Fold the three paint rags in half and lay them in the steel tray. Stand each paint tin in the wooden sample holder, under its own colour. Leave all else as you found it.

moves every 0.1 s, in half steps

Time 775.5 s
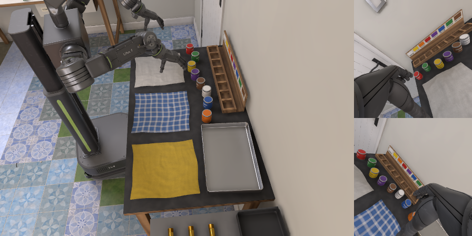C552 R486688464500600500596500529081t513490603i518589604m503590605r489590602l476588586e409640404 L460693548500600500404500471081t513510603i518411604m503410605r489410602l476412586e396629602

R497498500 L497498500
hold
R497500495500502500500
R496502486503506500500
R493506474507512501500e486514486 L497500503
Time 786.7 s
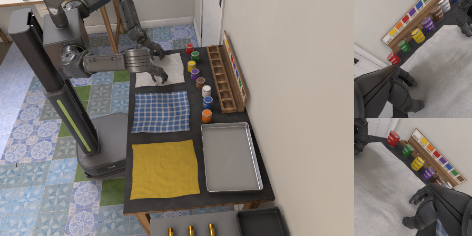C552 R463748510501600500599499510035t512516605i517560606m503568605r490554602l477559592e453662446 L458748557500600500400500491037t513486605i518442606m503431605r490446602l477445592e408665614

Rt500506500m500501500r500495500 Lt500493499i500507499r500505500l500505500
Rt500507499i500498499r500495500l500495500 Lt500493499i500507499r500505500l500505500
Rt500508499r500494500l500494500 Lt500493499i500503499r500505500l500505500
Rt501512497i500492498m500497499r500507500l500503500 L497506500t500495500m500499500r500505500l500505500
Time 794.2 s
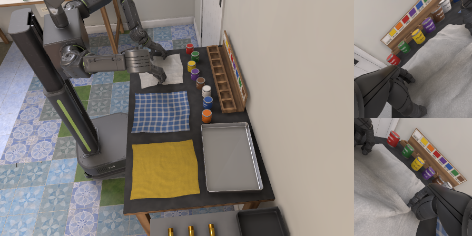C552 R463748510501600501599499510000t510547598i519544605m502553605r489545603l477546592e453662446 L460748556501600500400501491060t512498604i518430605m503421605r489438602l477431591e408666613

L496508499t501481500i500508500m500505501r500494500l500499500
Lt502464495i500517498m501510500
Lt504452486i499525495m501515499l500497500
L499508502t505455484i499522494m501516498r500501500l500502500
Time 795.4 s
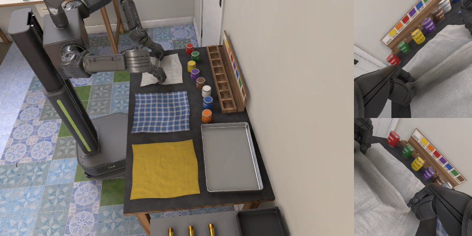C552 R463748510501600501599499510000t510547598i519544605m502553605r489545603l476545592e453662446 L460748556501600500400501491000t514457598i519450605m503446604r489450602l477449592e408666613

Lm501509497r500503500l500503500
Lt504479486i497524489m501510496r500503500
L496508502l500502500
Li498525489
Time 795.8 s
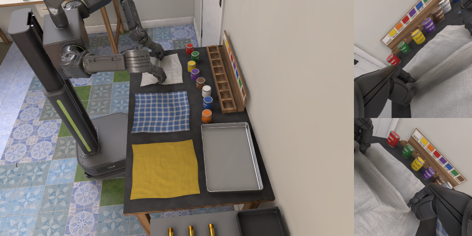C552 R463748510501600501599499510000t510547598i519544605m502553605r489545603l476545592e453662446 L460748556501600500400501491000t513457598i519450605m503447604r489453602l477451592e408666613

Lt504478486r500501500
Li497525488l500501500
L496508502t505477485m501510496r500501500
Li497526488m501511496l500501500
Lr500501500
Ll500501500
Lt504476484i497527487r500502500
L497506500m500512495l500501500
hold
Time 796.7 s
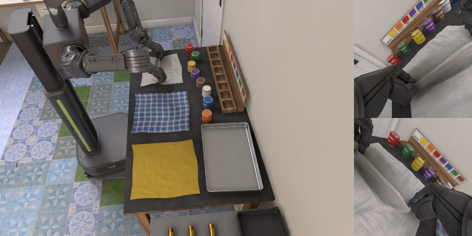C552 R463748510501600501599499510000t510547598i519544605m502553605r489545603l476545592e453662446 L460748556501600500400501491000t513458599i518450606m503447605r489456603l476454592e408666613

L496508502
Lt505475483l500501500
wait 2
Li498528486
R499496502 L496504502
R499488502 L496496502
R502476501500502500500 L497484503500500503500
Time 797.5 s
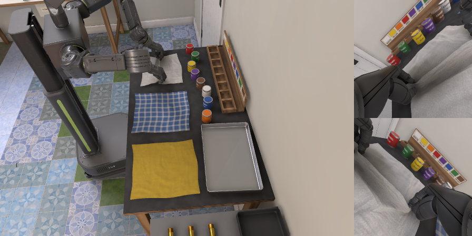C552 R463747510500600501599499510000t510547598i519543605m502553605r489545603l476545592e453662446 L460748556500600500400500491000t513457599i518449606m502447605r489456603l476455592e408665613

R502464501t508523483 L499468502
R500450500500504500500 L499450502502502501500r500501500
R501440498499504502500e485458493 L500438500
R501434498i497480489r500499500 L499432502e483452502
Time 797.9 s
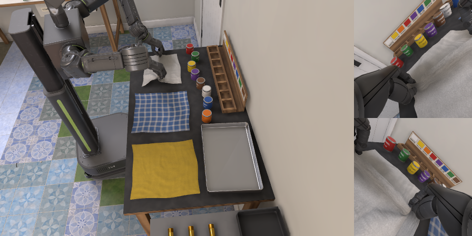C552 R464739510500600500600500508000t510548598i518542604m502554605r489545602l476545592e451657444 L460740556500600500400500492000t513457599i518449606m502449605r489457603l476455592e407661614

R503430500m501488496 L499430502e482450500
R502428501500502500500 L499428502
R502428501 L500428500
R502428501m502488495r500499500 L502428501
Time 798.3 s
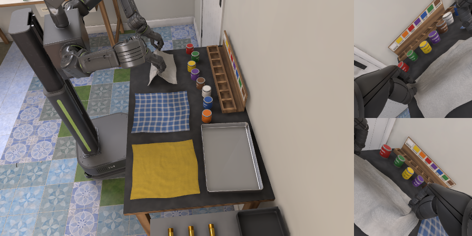C552 R464728510500600500600500507000t509548598i518541604m502554605r489544603l476545592e448650441 L461729556500600500400500492000t513457599i518449607m502449605r489457603l476455592e403653614

R500428500i497480489 L502428501
R502428501 L502428501e479460501
R503428500 L502428501e478460498
R503430500t508523483e473458489 L503430503e478462498
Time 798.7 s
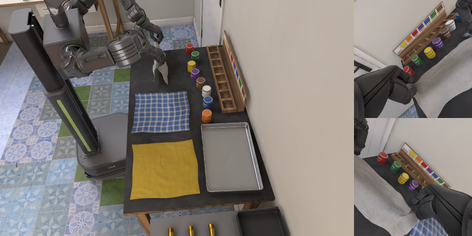C552 R465717510500600500600500507000t510548598i518541605m503554605r489544603l476545592e445644438 L461717557499600500400499492000t513457599i518449607m502449605r489457603l476455592e400647615

R503432500i497480488l500499500e468450495 L504432501e480468499
R504438501e468450498 L506438502e483472499
R503444503m501487494r500499499e474462497 L503446503
R504456501e483476496 L503456503500502500500
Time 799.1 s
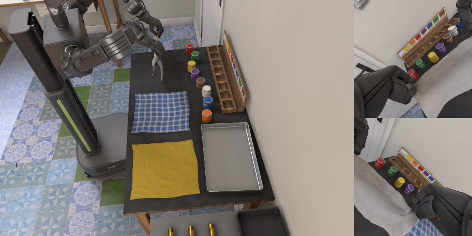C552 R466708511500600500600500507000t510548598i518541605m503554606r489544603l476544592e440637437 L462709557499600501400499492000t513457599i518449607m502449605r489457603l476455592e397642614

R503466500 L502466501
R503478500 L502478501
hold
hold
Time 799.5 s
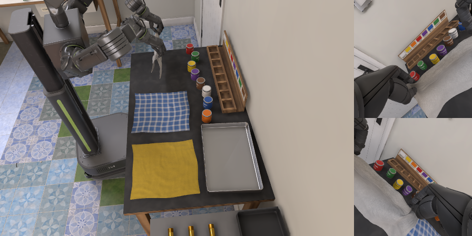C552 R466703511500600500600500507000t510548598i518541605m503554606r489543602l476544592e438635437 L463704557499600501400499493000t513457599i518449607m502449605r489457603l476455592e395640614

hold
hold
hold
hold
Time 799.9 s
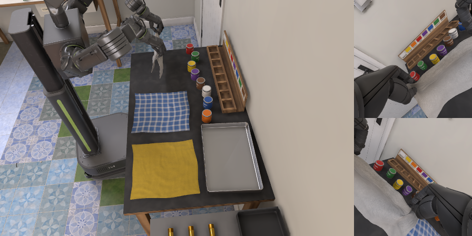C552 R466703511500600500600500507000t510548598i518541605m503554606r489543602l476544592e438635437 L463704557499600500400499493000t513457599i518449607m502449605r489457603l476455592e395640614

hold
hold
hold
hold
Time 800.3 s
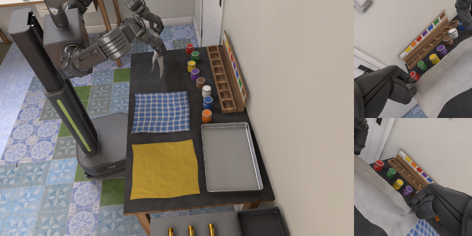C552 R466703511500600500600500507000t510548598i518541605m503554606r489543602l476544592e438635437 L463704557499600500400499493000t513457599i518449607m502449605r489457603l476455592e395640614

hold
hold
hold
R502498504500498500500 L502498504500498500500
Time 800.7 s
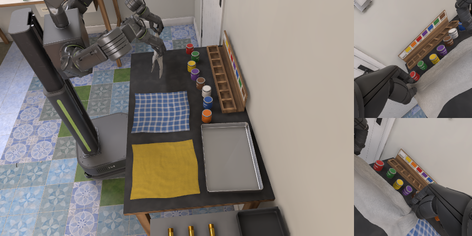C552 R466703511500600500600500507000t510548598i518541605m503554606r489543602l476544592e438635437 L463704557499600500400499492000t513457599i518449607m502449605r489457603l476455592e395640614

R511498509500496497500 L505496509500496500500
R522496518500492497500 L510496516500492497500
R533496527501490496500 L517496524501490496500
R542494534501488496500 L522494531501488496500
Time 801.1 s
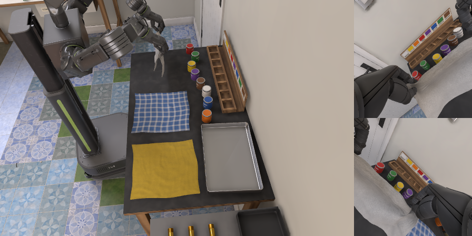C552 R470703514501600500599499511000t510548598i518541605m503554606r489543602l476544592e439635438 L465704560501600501401501488000t513457599i518449607m502449605r489457603l476455592e395640615

R548492539502486494500 L526494534502486494500
R551492542501484493500 L528494536501484493500l500501500
R553492543502484491500e516506531 L529494537501484493500
R554494541502484491500e515506533 L528494536501484493500
